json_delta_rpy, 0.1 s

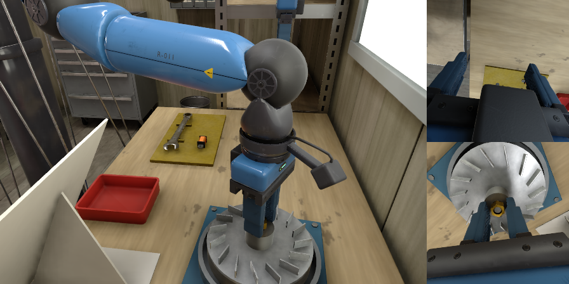R 575 -376 105, 0 0 -100, -48 -88 0, 28. L 617 165 254, 0 0 -100, 0 -100 0, 94. Base. Camera 562 -695 424, -15 85 -50, 99 16 -2

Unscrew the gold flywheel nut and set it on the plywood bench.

{"right": {"grip": 0.35}, "left": {"position": {"x": 0.1, "y": -0.3, "z": 0.3}}}
